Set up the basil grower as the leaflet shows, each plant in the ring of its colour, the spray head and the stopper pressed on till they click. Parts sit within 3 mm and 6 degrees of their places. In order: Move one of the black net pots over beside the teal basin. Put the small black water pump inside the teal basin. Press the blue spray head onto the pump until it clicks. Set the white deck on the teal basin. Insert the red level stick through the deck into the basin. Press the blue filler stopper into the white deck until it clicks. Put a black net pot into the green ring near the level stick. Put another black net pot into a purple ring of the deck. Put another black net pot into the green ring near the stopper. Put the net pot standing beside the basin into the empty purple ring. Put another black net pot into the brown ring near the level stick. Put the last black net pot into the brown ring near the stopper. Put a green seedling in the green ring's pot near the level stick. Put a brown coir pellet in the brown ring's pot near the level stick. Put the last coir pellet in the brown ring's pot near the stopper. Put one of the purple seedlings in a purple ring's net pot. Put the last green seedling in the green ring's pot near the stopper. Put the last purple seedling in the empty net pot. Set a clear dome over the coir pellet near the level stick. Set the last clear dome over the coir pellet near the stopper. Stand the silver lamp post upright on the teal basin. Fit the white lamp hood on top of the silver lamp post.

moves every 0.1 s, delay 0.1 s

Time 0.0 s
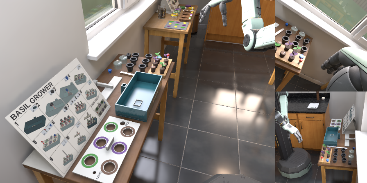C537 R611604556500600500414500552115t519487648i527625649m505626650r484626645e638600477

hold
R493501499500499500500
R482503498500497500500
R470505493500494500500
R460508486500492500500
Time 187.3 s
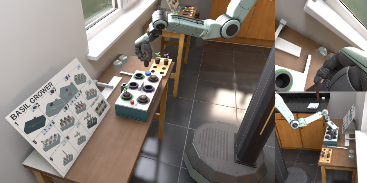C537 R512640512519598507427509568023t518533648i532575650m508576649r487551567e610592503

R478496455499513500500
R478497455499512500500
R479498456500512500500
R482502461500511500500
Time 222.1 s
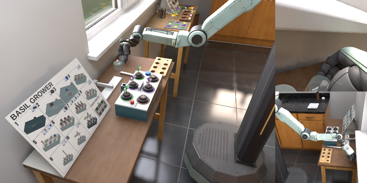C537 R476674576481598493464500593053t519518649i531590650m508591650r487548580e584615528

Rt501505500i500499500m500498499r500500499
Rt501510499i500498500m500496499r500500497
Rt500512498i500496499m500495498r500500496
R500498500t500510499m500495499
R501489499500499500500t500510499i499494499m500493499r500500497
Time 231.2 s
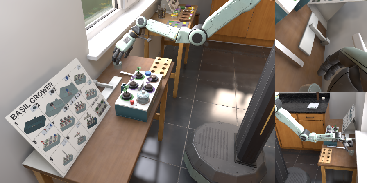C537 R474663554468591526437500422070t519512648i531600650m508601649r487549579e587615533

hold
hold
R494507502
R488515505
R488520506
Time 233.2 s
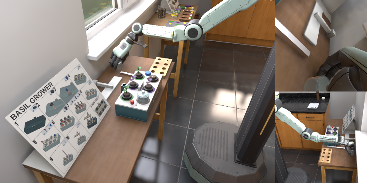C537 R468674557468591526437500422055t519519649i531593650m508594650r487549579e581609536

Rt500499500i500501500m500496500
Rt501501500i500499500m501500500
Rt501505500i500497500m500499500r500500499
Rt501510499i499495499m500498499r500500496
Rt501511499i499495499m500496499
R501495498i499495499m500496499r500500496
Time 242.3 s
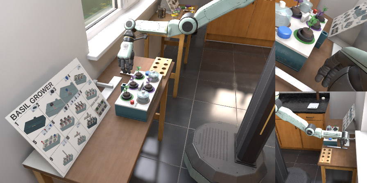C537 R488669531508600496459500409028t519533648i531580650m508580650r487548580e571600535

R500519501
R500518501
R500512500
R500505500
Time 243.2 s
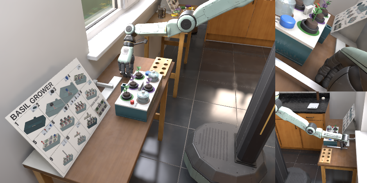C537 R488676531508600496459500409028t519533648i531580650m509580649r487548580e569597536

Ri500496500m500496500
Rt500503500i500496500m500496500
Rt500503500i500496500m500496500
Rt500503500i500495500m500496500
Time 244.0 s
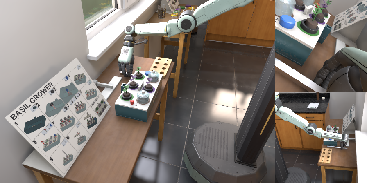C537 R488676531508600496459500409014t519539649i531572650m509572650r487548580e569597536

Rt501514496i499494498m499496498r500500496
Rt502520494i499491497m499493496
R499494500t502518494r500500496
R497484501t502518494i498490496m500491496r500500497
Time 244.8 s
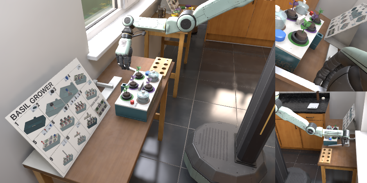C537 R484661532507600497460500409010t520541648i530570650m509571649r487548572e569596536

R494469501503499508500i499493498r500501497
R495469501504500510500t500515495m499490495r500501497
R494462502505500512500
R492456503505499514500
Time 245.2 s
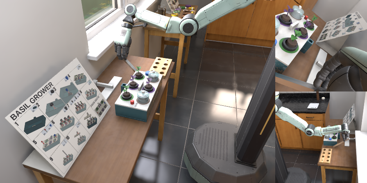C537 R481646533493600503460500408006t521544647i530566649m508571650r487550569e572601534

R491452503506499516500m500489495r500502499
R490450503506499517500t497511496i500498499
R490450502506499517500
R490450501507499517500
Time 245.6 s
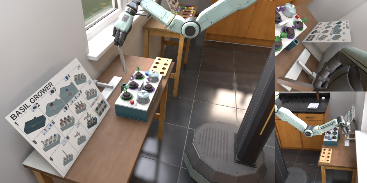C537 R476627535471595511462499408002t523546647i529562647m508571649r487552568e575605533

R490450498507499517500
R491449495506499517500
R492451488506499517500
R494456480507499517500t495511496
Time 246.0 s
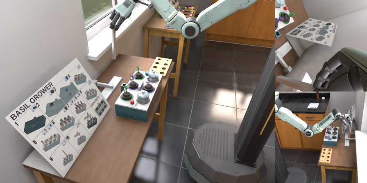C537 R471603534447582520463498407002t522545647i529562647m508571649r487552567e574605532

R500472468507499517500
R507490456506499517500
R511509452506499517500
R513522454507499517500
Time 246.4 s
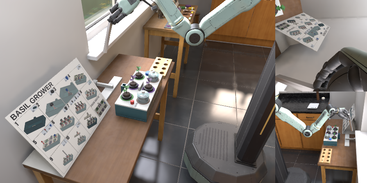C537 R470590518425561527465498406002t522545647i529562647m508571650r487552567e578611523

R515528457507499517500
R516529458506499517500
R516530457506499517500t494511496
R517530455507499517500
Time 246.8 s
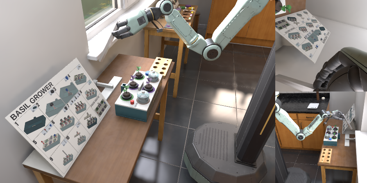C537 R476601499412537531466499406002t522545647i529562647m508571650r487552567e599627510

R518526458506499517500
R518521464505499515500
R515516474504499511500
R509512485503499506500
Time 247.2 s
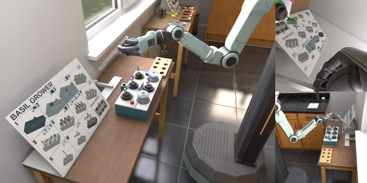C537 R484610481406513532467500406002t521545647i529561647m508572650r487552567e621635504

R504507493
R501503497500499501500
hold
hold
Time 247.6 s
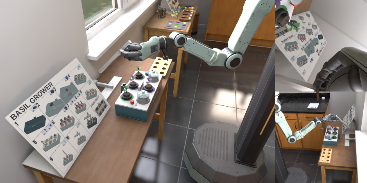C537 R485613478406509532468500405002t520545647i529561647m508572650r487552567e626637504

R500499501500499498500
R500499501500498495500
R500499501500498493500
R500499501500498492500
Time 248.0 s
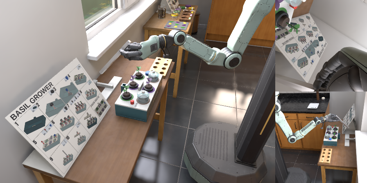C537 R485613478405513530470502405002t520545647i529561647m508572650r487552567e625636504

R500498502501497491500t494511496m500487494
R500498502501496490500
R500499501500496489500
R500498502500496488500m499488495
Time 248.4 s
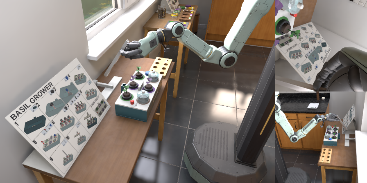C537 R486613479407526525476507403003t519544648i529561646m509572650r487552567e619635504

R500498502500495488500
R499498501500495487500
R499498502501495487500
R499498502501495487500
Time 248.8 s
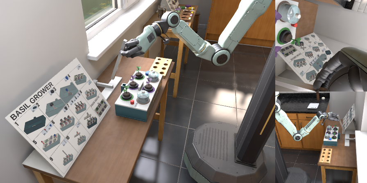C537 R486613479412544519485511402003t518544648i529561646m509572650r487552567e609631505

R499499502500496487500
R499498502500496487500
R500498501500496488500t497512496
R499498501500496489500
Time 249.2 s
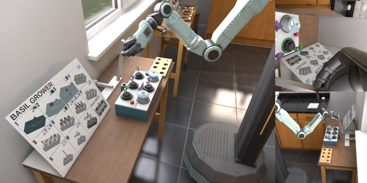C537 R486613480421560513494514401004t518544648i529561646m509572650r487552567e597626506

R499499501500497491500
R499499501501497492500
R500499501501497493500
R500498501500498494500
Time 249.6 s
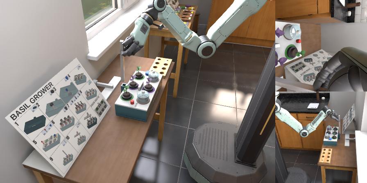C537 R486613480428569510501515401004t518543648i529561646m509572650r487552567e589621506

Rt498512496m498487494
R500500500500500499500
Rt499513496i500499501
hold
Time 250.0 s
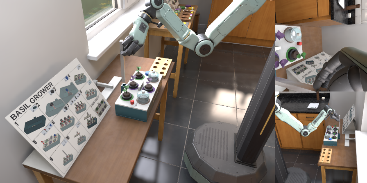C537 R486613480432573509503515401003t518544648i529561646m508572650r487552567e586619507

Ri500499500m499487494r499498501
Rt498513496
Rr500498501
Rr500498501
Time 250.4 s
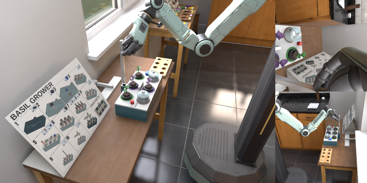C537 R486613480432573509503515401002t519544648i529560647m508572650r486550568e586619507

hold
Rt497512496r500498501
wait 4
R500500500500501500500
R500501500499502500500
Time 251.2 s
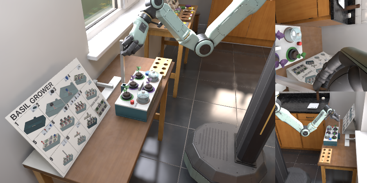C537 R486613480432573509503515401002t519544648i529560647m508572650r486547570e586619507

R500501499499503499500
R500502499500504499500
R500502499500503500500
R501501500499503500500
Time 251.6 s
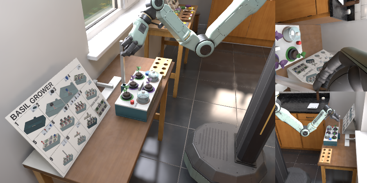C537 R486614480433574512498514401002t519544648i529560647m508572650r486547570e587619506

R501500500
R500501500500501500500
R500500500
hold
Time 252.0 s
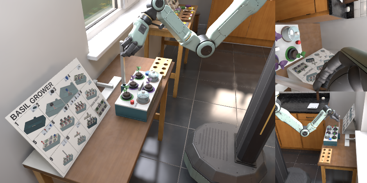C537 R486615480434574513496513401002t519544648i529560647m508572650r486547570e588620506

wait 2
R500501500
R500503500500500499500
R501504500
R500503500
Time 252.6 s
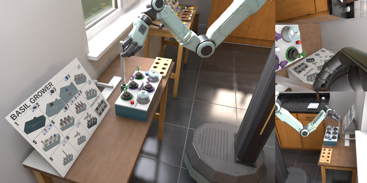C537 R486615480434574513496514401002t519544648i529560647m508572650r486547570e588620505

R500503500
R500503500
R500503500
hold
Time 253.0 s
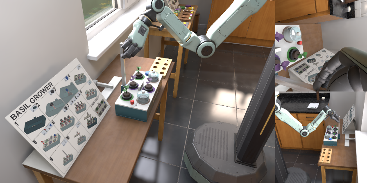C537 R486617480434574513496514401002t519544648i529560647m508572650r486547570e588620506

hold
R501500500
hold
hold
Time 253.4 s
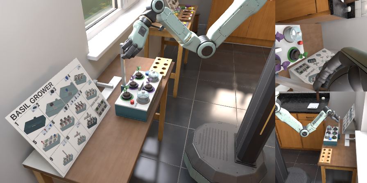C537 R486617480434574513496514401002t519544648i529560647m508572650r486547570e589620506

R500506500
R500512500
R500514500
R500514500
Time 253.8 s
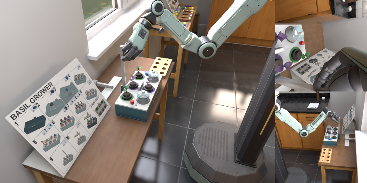C537 R486621480434574513496514401002t519544648i529560647m508572650r486547570e590621506

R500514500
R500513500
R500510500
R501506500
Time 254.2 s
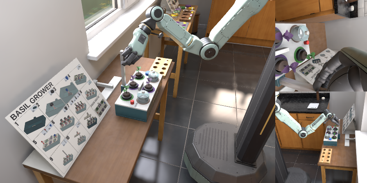C537 R486627480434574513496514401002t519544648i529560647m508572650r486547570e593623506

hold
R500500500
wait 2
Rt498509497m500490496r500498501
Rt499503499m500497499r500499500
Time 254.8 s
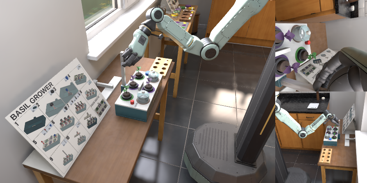C537 R486628480434574513496514401003t519544648i529560647m508572650r486546570e594624506

Rt500499500m500501500r500501500
Ri500501500r500501499
Rt500499500i500502500m500501500
hold
Rt500497500i500504501m500503500
Rt500492500i501510502m500507500r500500503
Rt500490500i501515502m500509499r500500506
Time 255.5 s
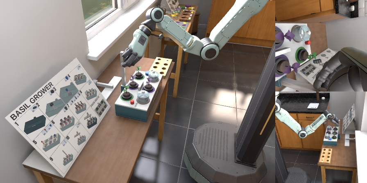C537 R486628480434574513496514401009t519541648i529563647m508575650r486547570e594624506

Rt500493500i501513502m500505499r500501508
Ri501509501m500501499
Rm500499500r500501504
R501499500
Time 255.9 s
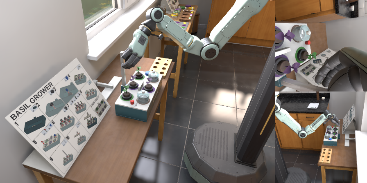C537 R486628480434574513496514401028t519532648i531578649m508582649r486548577e594624506

R505494499
R510489498r500500501
R511488498
R509491499
